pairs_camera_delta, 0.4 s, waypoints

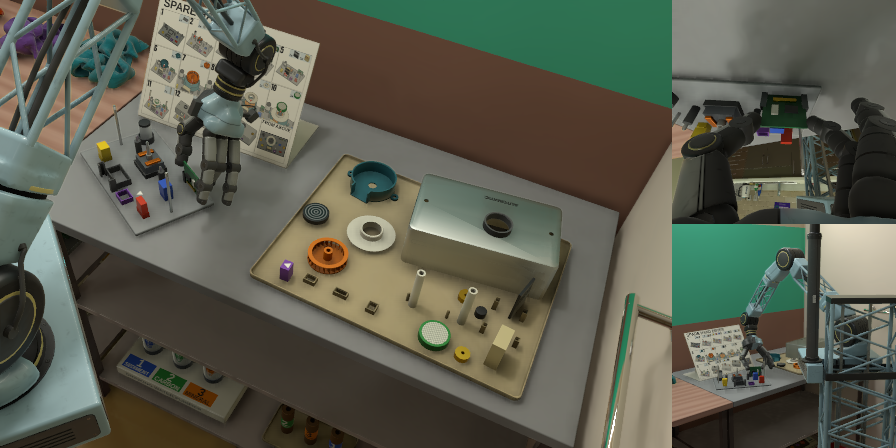R -294 -114 1334, -46 79 40, 60 61 -52, 60, tips 0 -42 176, 30 96 176, 0 41 178, -30 95 176. Base. Camera 1823, 9 -69 -72

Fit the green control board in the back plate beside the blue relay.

position x=+0 y=+0 z=+0 grip=+9 thumb thumb_x=+0 thumb_y=-5 thumb_z=+0 index index_x=+0 index_y=+1 index_z=+0 middle middle_x=+0 middle_y=+4 middle_z=+0 ring ring_x=+0 ring_y=+0 ring_z=+0 | base forward=+0 left=+0 turn_left=+0.0
